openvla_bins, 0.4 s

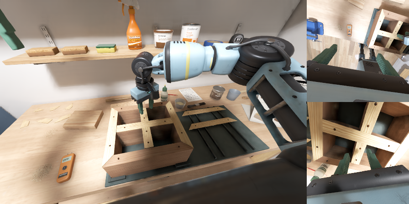R -34 31 483, -1 76 65, -76 42 -50, 47. L -337 -111 195, 0 76 65, 98 -13 15, 110. Base. Head -12 40. Camera 564, 0 -77 -64

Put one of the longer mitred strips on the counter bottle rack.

198 130 145 128 82 89 108 128 128 128 128 128 128 255 128 128 128 128 128
